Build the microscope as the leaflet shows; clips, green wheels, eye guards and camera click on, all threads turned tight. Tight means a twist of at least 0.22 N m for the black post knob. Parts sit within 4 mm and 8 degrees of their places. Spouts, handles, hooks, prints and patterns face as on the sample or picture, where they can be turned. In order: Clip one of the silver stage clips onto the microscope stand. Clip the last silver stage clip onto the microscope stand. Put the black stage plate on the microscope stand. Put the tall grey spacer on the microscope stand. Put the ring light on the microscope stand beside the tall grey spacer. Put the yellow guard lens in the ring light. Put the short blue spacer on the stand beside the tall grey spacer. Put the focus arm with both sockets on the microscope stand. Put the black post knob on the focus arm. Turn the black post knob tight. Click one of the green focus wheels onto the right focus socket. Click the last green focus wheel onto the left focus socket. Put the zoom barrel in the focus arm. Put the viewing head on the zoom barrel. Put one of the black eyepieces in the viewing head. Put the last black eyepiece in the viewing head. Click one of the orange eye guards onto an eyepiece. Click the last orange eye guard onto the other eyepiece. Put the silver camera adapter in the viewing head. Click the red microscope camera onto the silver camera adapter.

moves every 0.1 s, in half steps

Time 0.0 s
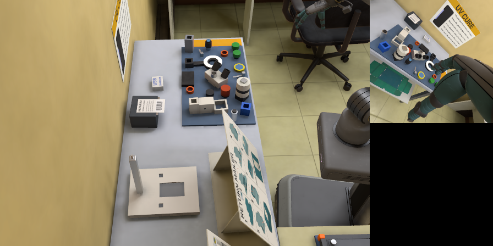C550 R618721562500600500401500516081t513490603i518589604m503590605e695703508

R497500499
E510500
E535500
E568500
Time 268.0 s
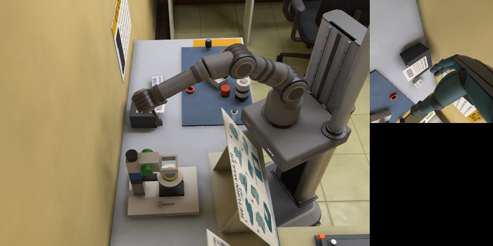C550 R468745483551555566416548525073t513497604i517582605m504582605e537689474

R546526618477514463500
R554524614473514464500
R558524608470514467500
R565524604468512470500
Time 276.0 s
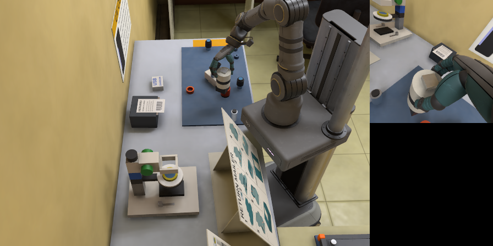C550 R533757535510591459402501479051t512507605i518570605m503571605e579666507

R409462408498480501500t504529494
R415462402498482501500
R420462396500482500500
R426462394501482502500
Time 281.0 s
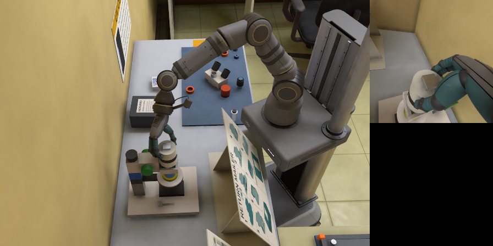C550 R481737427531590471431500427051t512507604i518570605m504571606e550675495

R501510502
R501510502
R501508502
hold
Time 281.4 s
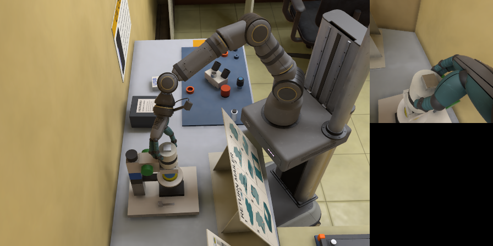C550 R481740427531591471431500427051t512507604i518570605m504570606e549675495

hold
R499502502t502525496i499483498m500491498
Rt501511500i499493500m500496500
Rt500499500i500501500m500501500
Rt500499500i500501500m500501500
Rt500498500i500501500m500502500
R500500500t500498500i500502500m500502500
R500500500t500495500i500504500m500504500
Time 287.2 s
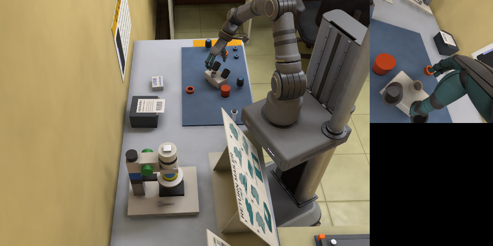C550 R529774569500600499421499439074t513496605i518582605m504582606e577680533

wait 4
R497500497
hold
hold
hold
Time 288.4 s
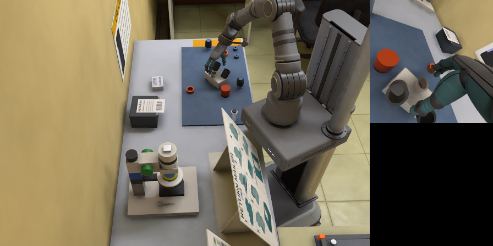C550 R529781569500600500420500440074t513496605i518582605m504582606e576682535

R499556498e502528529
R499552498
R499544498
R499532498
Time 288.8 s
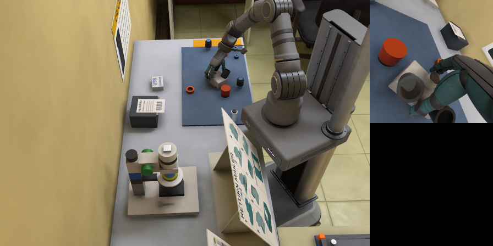C550 R529790569500600500420500440074t513496605i518582605m504582606e576687540

R498518499
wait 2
Rt500503500i500498500m500498500
Rt500505500i500495500m500496500
hold
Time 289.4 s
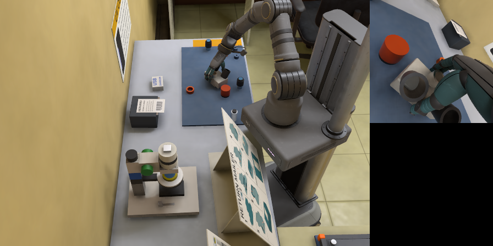C550 R529791569500600500420500440069t513498605i518580606m504580606e576688541

Rt499504500i500496500m500496500
Rt499504500i500496500m500496500
Rt500504500i500496500m500496500
Rt500504500i500496500m500495500
Rt500504500i500496500m500495500
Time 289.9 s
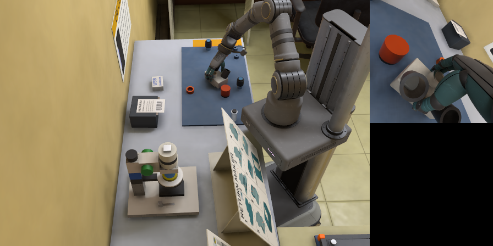C550 R529791569500600500420500440058t513504605i518574605m504574606e576688541

Rt500499500i500495500m500495500
Rt500501500i500499500m500500499
Rt501512500i500493500m500497499
Rt501525497i499487499m500493498
Rt502532494i499481497m500490498
Rm500490498
Rt502531494i500479497m500488498
hold
Rm500488498
hold
R499496498
R499482498
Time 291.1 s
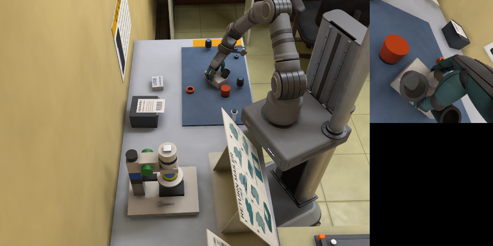C550 R529791569500600500420500440052t513506605i518571605m504571605e576688541

R495466497
R478450488500502500500
R455442473499506498500
R428438454499510498500
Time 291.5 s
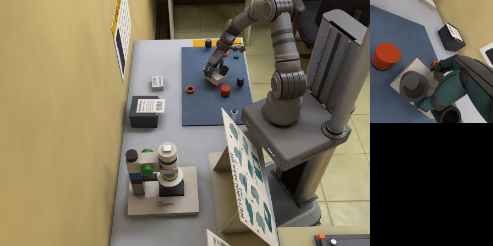C550 R525784567500600500419500441052t513506605i518571605m504571605e575684537

R413436442500512500500
R405438430500512500500
R406440425500514500500
R410440418500514500500
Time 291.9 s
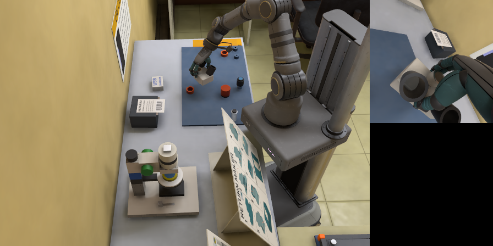C550 R512775558501600500416500446052t513506605i518571605m504571605e571678528

R413440415501514502500
R418440409501514502500
R421440408500514500500
R428440402500514500500
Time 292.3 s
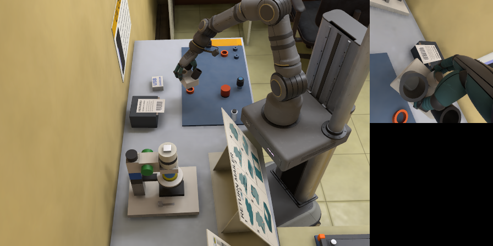C550 R494764540501600500411500455052t513506605i518571605m504571605e569672517

R432440401500512500500
R438442395500512500500
R442442394500512500500
R449444390500514500500
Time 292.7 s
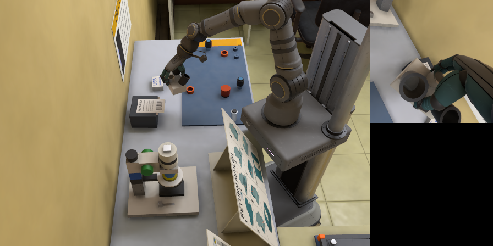C550 R483754522501600500407501462052t513506605i518571605m504571605e568668507

R453442387501514502500
R460444384499512502500
R464442383498512501500
R472444381498512501500
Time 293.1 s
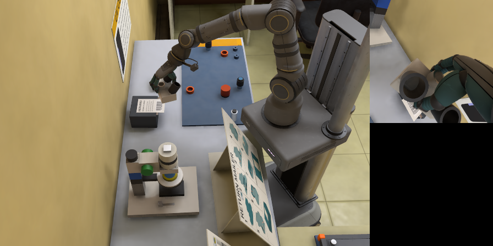C550 R476745504500600500405500469052t513506605i518571605m504571605e570666499

R476444380500514500500
R484444380500514500500
R488444379500514500500
R494444379498512501500
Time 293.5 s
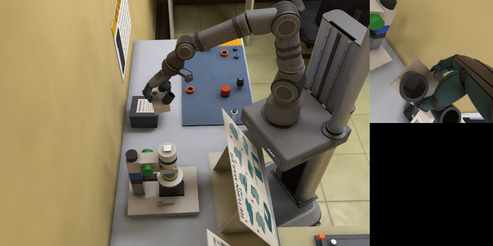C550 R472736482501600501403501476052t513506605i518571605m504571605e572665493

R500446377498512501500
R507446379498512501500
R513446378500514500500
R517448379500514500500
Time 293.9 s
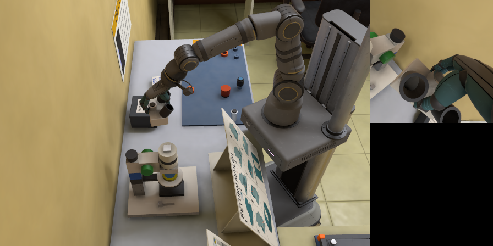C550 R473725458500600500401501485052t513506605i518571605m504571605e571665489

R521450379500512500500
R527456384498512501500
R531466389498512501500
R529486406498510501500
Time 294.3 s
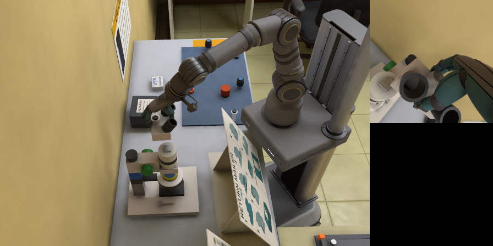C550 R477718436500600500400500492052t513506605i518571605m504571605e568667485

R526506426500508500500
R518520455
R508524479
R503516495
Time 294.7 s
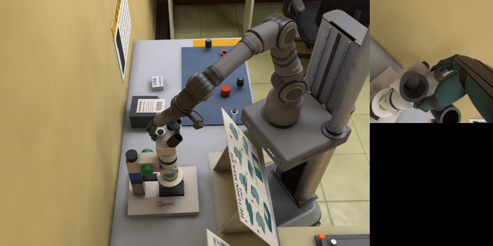C550 R481720426500600500400500496052t513506605i518571605m504571605e565668482

hold
R501498502
hold
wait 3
R499496504
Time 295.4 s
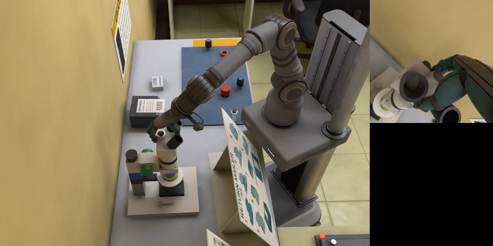C550 R481722426500600500400500496052t513506605i518571605m504571605e565668482

hold
hold
R501496502
hold
hold
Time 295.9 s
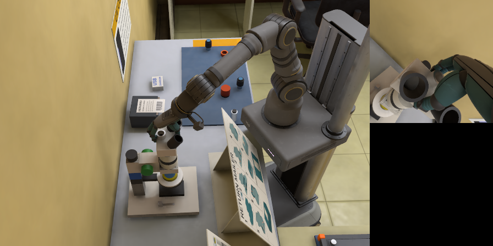C550 R481722426500600500400500496052t513506605i518571605m504571605e565668482

R501498502496500501500
R504502505493502504500
R507504509490504509500
R508504512489504512500
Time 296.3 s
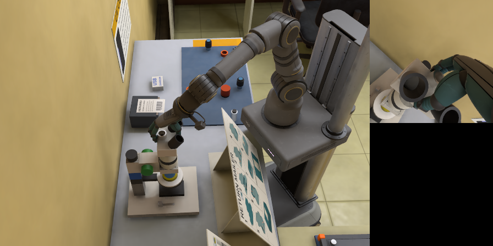C550 R482723427497600496400497497052t513506605i518571605m504571605e568667483

R507506510490502509500
R504508507
R500506500496500501500
R494502495
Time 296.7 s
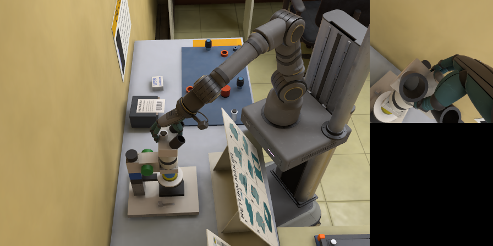C550 R482724427494599492400493498052t513506605i518571605m504571605e571666484

R491498492502500499500
R492498494507500494500
R494500495510500491500
R494500495511500488500
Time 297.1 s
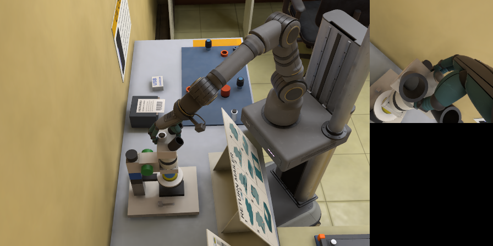C550 R481725426497600496400497498052t512506605i518571605m504571605e568667483

R495500497510500491500e468510497
R498502499507500494500
R499504502
R501506504t503532494i499480497m500489499
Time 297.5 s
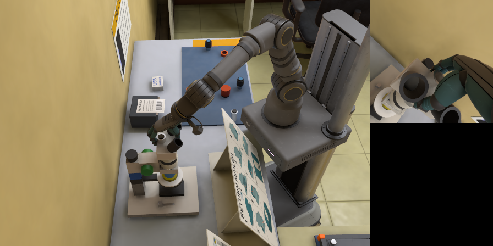C550 R481726426501600500400501498052t513506605i518571605m504571605e564668483

R501506504
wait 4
R501502502t501520498i499488499m500493499
Rt500503500i500498500m500499500
Rt500499500i500501500m500501500
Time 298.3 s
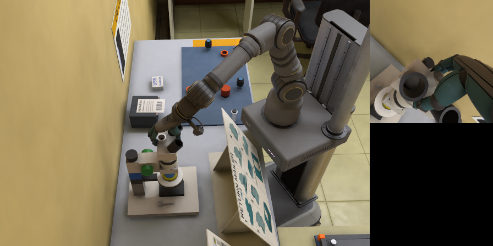C550 R481727426500600500400500498054t513505605i518572605m504572606e564668483

Rt500498500i500501500m500501500
Rt500498500i500502500m500502500
R498500501t500498500i500502500m500502500
Rt500494500i500507500m500507500
Rt500495500
Ri500504500
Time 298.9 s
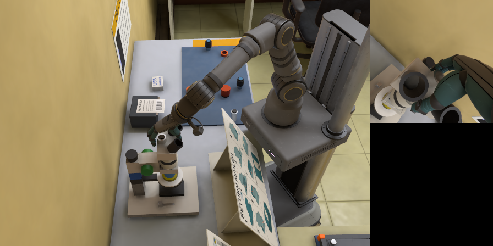C550 R481727426501600500400501498064t513500605i518577605m504577606e564668483

Rt499500500m500501500
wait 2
R500478500
R501458502
R499444502
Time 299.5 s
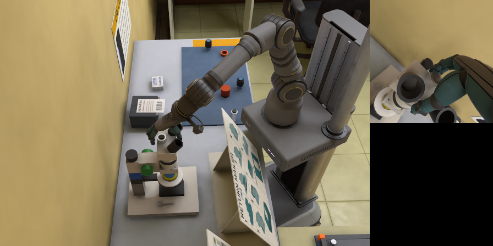C550 R481724426501600500400501498068t512499605i518580605m504580606e564668483

R498444507501500498500
R494450514503500497500
R493456525505498494500
R489466541508498491500
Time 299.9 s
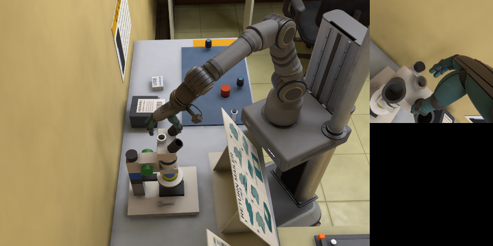C550 R481715428502600501400502497068t512499605i518579605m504580606e565668483

R486476560509496487500t500502500i500497500m500498500
R483498584512494484500t500508500i500492500m500492500
R484522603513492480500t500503500i500499500m500500499
R487540614514492477500t500508500i500495500m500498499
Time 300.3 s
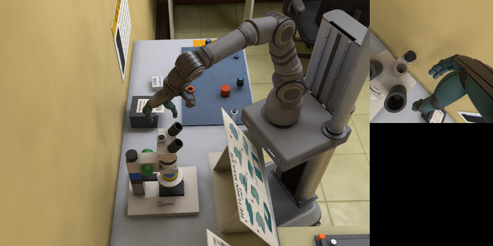C550 R479713439510599507401510495060t513503605i518575605m504575606e564668486

R491550619514492475500t500501500i500498500m500498500
R496554622511492474500t500503500i500496500m500495500
R501556620507490475500t500503500i500496500m500495500
R507556619505490476500m500495500
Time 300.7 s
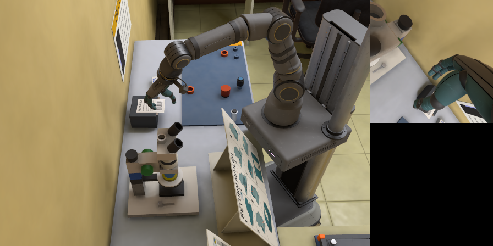C550 R478723464526595516404528491053t513507605i518572605m504572605e564668490

R515556618502490477500t500503500m500499500
R522556619500490477500t501515498i500490499m500495499
R527554617498488478500t500501500i500499500m500499500
R533554615494488479500i500501500
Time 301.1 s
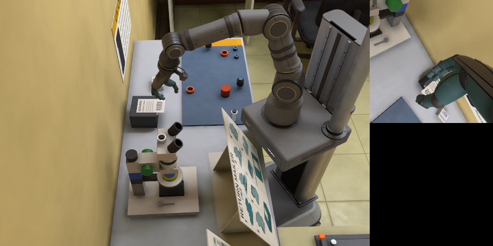C550 R482733485538591518410541484038t513516604i518564605m504568605e564668494

R539552614492488479500
R545552612489490482500
R551552610485490485500
R558552608485490490500
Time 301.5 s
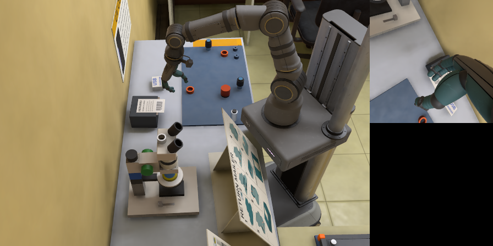C550 R490742505547587515416549475047t512510605i518569605m504569605e565668499

R563552605483490492500e513502538
R571550600482490497500
R574550597479490500500
R579550594479490506500
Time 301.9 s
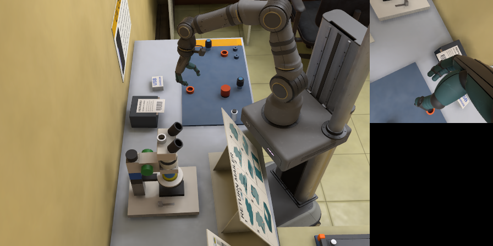C550 R503752524548587508420548465047t512510605i518569605m504569605e567668506

R584550588480492510500
R591550584481494514500
R594548581484496517500
R599548576486498523500
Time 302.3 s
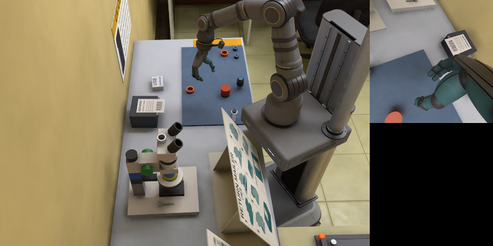C550 R519761539541591498418536456047t512510605i518569605m504569605e571669511

R604548572489500528500
R606550565493502533500
R608548563498504536500
R607546554504506536500
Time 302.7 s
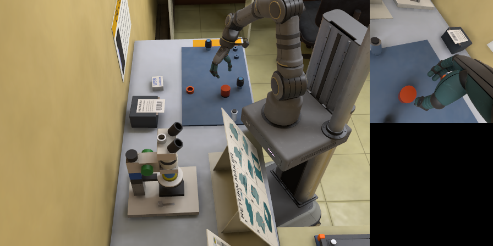C550 R537770551522597493412517456047t512510605i518569605m504569605e578670517

R603542545510508535500
R589538535513508530500
R570534526512508521500
R541532513510506512500
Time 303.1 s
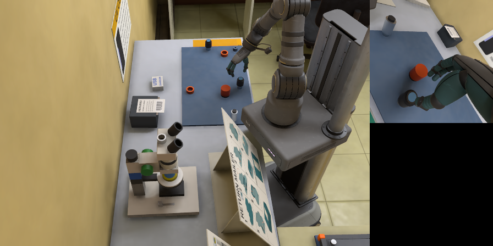C550 R553777559502600498408502461047t513510605i518569605m504569605e585672522

R518528505e518512518
R502520499
hold
hold
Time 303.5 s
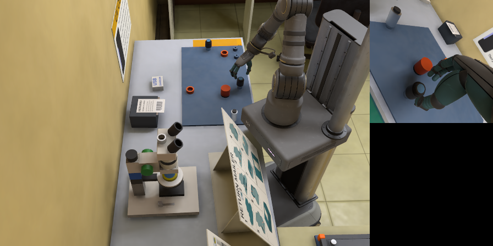C550 R556781559500600500407500462047t513510605i518569605m504569605e588673524

hold
hold
hold
R498498499
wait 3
R497514497499498502500
R495528497
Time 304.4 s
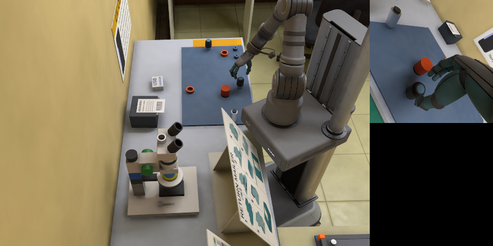C550 R555782559500600500407500462047t513510605i518569605m504569605e588673524

R495540497
R498540499
R498534499
R500526500
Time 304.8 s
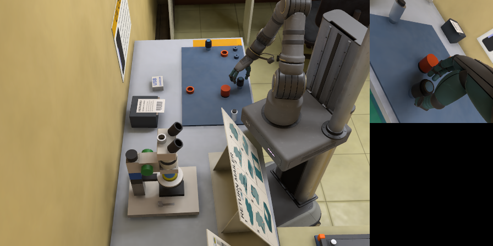C550 R555789559499600499408499462047t513510605i518569605m504569605e588677530

R498514499
hold
R498500499
Rt500503500i500497500m500497500
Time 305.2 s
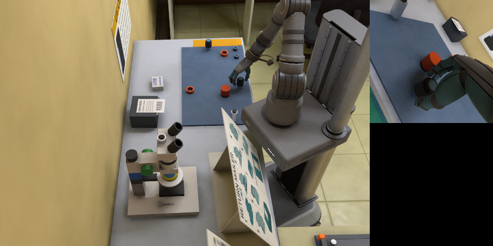C550 R555791559499600500408499462047t513510605i518569605m504569605e588678531

Rt500505500i500495500m500495500
Ri500495500
Rt500505500i500495500m500495500
Rt500504500i500495500m500495500
